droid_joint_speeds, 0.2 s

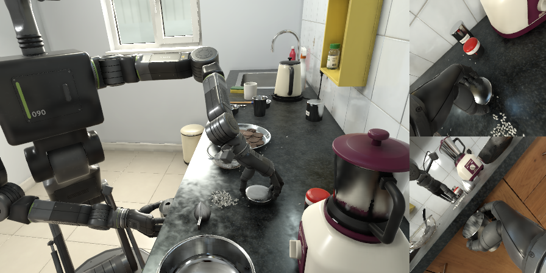R joints 11 1 -57 75 -137 -8 -126, 364 221 854, 3 100 -9, 100 -3 0, 68, tips 15 5 124, 20 88 125, 4 89 125, -13 89 121, -28 89 109. L joints 94 53 -117 86 -126 64 -84, 550 415 933, -1 -1 -100, -68 -73 2, 72, tips 14 -2 124, 22 -89 125, 4 -89 125, -13 -82 121, -28 -84 109. Torso joints 369. Camera 980 -40 1410, -76 50 -42, 57 82 -6

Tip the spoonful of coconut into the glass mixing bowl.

[0.00, 0.00, 0.00, 0.00, 0.00, 0.00, 0.00, 0.45, 0.000, 0.000, 0.000, 0.000, 0.000, 0.000, 0.000, 0.000, 0.000, 0.000, 0.000, 0.000, 0.000, 0.000, 0.000, -0.03, 0.02, -0.01, 0.10, -0.05, 0.01, 0.08, 0.41, 0.000, 0.000, 0.000, 0.000, 0.000, 0.000, 0.000, 0.000, 0.000, 0.000, 0.000, 0.000, 0.000, 0.000, 0.000, 0.000]
